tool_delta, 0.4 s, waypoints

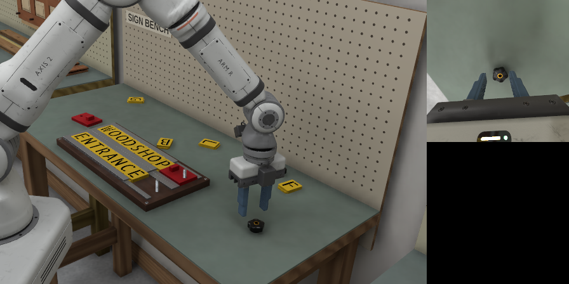R 120 595 919, 0 100 1, 88 0 48, 44. Base. Camera 651, 2 43 90, 100 -6 0

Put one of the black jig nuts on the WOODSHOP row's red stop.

R488504513500499492500 B500500500
